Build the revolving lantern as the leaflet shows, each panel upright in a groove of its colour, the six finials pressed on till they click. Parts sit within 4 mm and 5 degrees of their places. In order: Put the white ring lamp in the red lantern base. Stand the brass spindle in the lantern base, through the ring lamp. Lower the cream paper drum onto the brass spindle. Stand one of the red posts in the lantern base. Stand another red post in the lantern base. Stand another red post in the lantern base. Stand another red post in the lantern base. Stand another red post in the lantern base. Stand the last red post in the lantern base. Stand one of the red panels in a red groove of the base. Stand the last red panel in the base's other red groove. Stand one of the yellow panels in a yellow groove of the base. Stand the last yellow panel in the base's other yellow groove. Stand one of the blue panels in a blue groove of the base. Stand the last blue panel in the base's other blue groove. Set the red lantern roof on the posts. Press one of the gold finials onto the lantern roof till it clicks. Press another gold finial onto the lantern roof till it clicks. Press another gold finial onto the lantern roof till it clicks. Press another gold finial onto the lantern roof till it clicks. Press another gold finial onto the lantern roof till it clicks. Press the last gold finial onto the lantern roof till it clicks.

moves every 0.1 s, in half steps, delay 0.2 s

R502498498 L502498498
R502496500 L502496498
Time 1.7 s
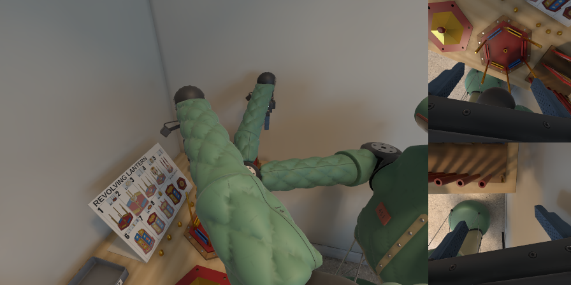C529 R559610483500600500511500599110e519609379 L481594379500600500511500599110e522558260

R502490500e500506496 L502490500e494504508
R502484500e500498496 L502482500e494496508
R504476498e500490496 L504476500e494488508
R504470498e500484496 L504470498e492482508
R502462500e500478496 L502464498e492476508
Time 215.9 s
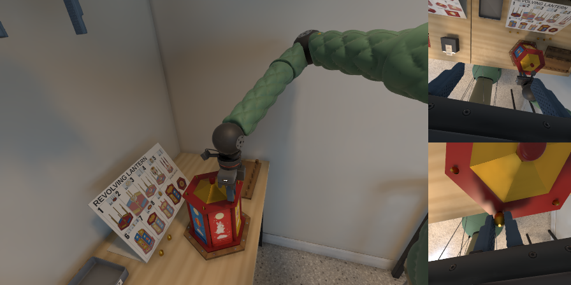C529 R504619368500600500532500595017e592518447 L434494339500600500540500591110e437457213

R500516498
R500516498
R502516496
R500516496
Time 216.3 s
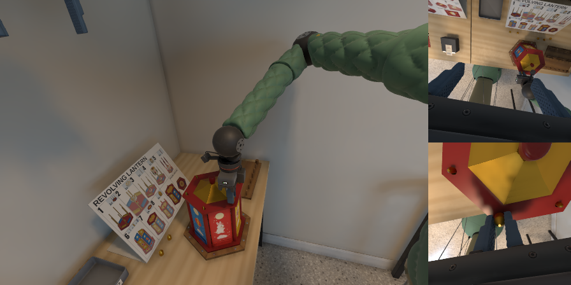C529 R504622368500600500532500595017e591519447 L434494339500600500540500591110e437457213

R500512498
R500516498
R500518498
hold
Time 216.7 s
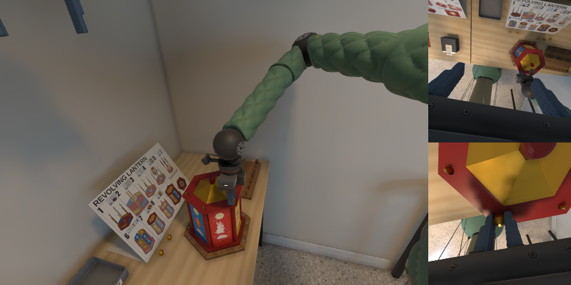C529 R505624368499600500532500595017e590520447 L434494339500600500540500591110e437457213

hold
hold
R500504498
R500496498
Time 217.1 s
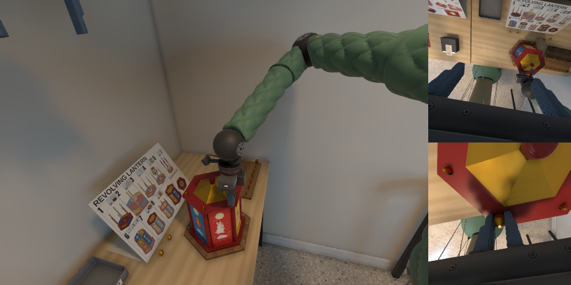C529 R504624368500600500532500595017e590521447 L434495339500600500540500591110e437458213

R500494498500500500500
hold
hold
hold
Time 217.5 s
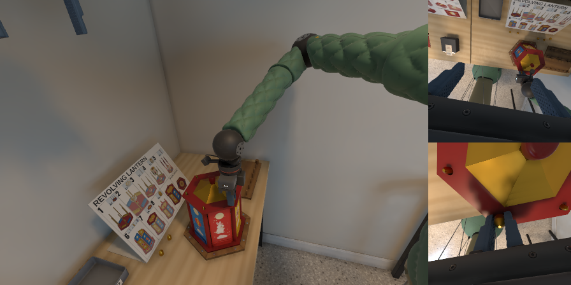C529 R504624368500600500532500595017e590521447 L434494339500600500540500592110e437457213

R502496496
hold
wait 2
R502496496500500500514
hold
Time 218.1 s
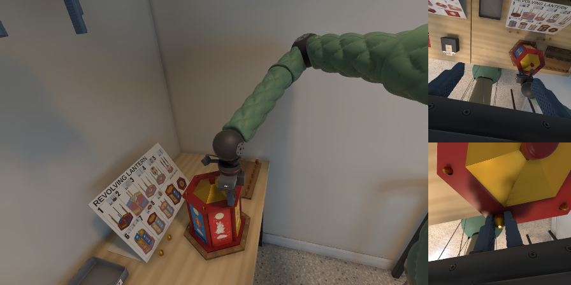C529 R504624368500600500532500595017e590521447 L434494339500600500540500591110e437457213

hold
hold
R502496498
R500478498
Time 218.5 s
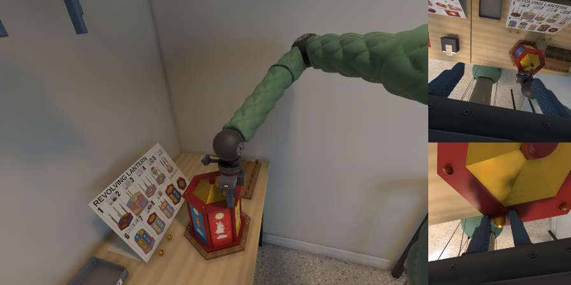C529 R505624368500600500532500595031e590521447 L434494339500600500540500591110e437457213

R498454498
R486452495
R470466495500498500500
R440478491500496500500e434486491
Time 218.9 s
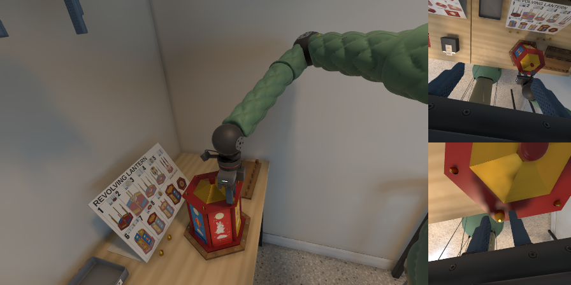C529 R503617368500600500532500595031e591519447 L434494339500600500540500592110e437457213

R412484490500494500500e409484485
R391490487500494500500e389486478
R387496486500494500500
R387504486500494500500
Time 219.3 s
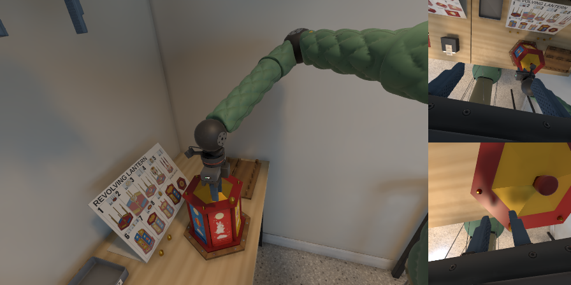C529 R490615366500600500529500596031e581516445 L434494339500600500540500592110e437457213

R391514487500494500500e392508467
R395526487502494502500e394518463
R397538487502494502500e398524461
R403554487e404538459
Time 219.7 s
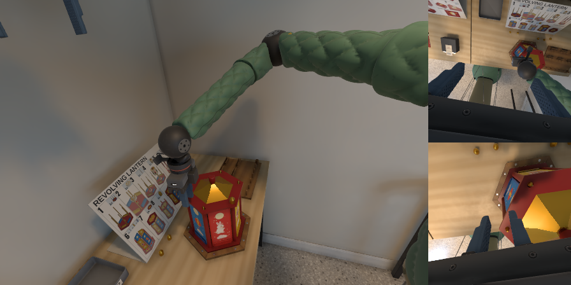C529 R464618364501600500524500597031e555516438 L434494339500600500540500591110e438457213

R408568489500496502500e408546457
R424582492500496500500e420556458
R434590493500496500500e428560458
R452600494e436566459
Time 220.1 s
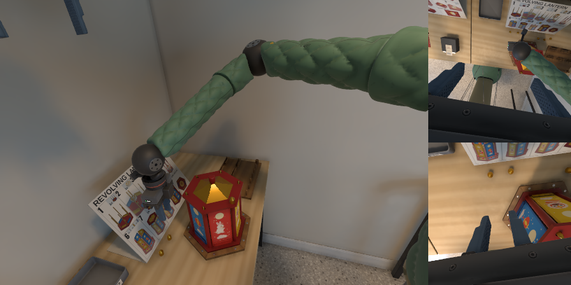C529 R445631362501600500521500598031e538523430 L434494339500600500540500591110e438457213

R462606494502498502500e444572459
R474608495502496502500e454576462
R482606495e464578464
R492594498e472570469
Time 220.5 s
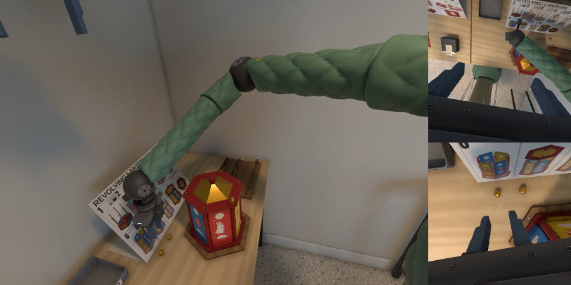C529 R436653361501600500519500598031e528535423 L434494339500600500540500591110e438457213

R498568498e477548475
R500538498
R502512498
R502498498
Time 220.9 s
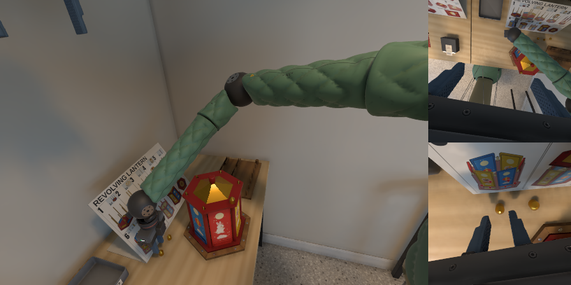C529 R434668361500600500519500598031e524544419 L434495339500600500540500591110e438457213

hold
hold
R500512498
R500530500
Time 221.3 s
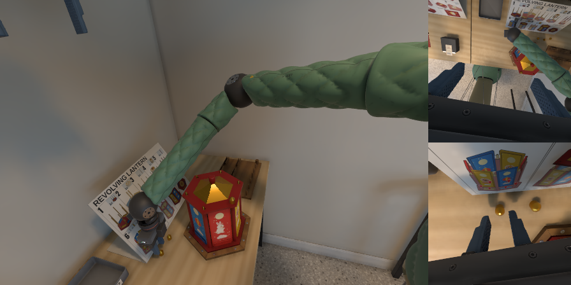C529 R434669361500600500519500598031e524544419 L434494339500600500540500591110e438457213

R502540498
R502536498
R502522498
hold
